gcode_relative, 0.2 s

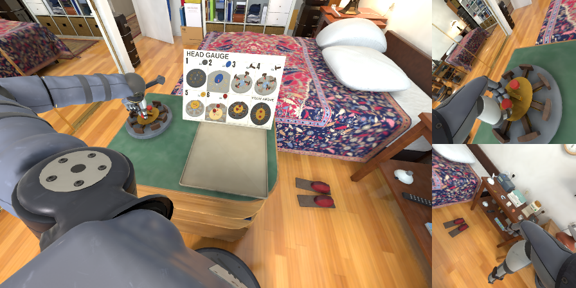R 539 -212 295, -1 0 -100, 80 -60 0, 96, tips 15 -12 123, 21 106 124, 4 106 125, -13 107 122, -28 104 102. L 346 667 65, -1 0 -100, -17 -99 0, 18, tips 15 -30 124, 24 -63 125, 6 -62 125, -9 -40 58, -21 -39 53. Base. Camera 108 49 554, 49 41 -77, 64 -77 0

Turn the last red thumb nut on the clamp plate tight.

T2 G91 G1 X-0.1 Y0.1 Z-0.8 A-0.1 B0.0 C-23.1 S3.0
T2 M100 (ring) -0.9 -0.9 -0.6
T2 M100 (little) -0.5 -1.1 -1.2
